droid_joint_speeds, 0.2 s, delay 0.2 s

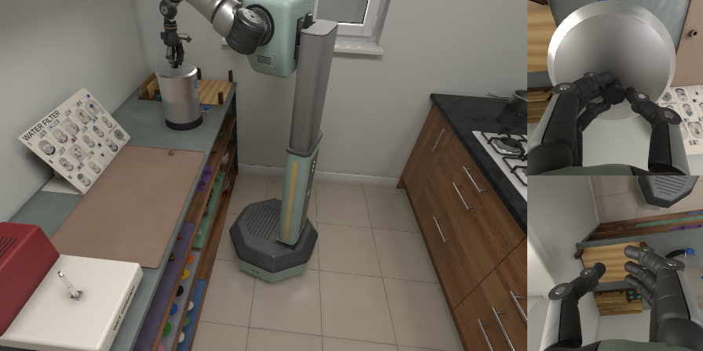R joints 143 66 -138 117 -84 18 27, 437 -404 1221, 0 -1 -100, -28 96 -1, 25, tips 0 -23 145, 23 21 147, 0 21 146, -23 20 146. L joints 117 -3 -129 77 -58 34 91, 588 -1 1166, 2 5 -100, -19 98 4, 28, tips 0 22 145, 23 -11 145, 0 -24 147, -23 -12 144. Torso joints 920. Base. Camera -408 1148 1723, 30 -69 -66, -91 -42 3

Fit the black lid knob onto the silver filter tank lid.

[0.00, 0.01, 0.00, 0.00, 0.00, -0.01, 0.00, 0.80, 0.000, 0.000, 0.000, 0.000, 0.000, 0.000, 0.000, 0.000, 0.000, 0.000, 0.000, 0.000, 0.06, 0.07, -0.03, 0.17, 0.18, -0.10, -2.01, 0.90, 0.000, 0.009, 0.001, 0.000, 0.000, 0.000, 0.000, -0.011, 0.005, 0.000, 0.000, 0.000, 0.003, 0.000, 0.000, 0.00]
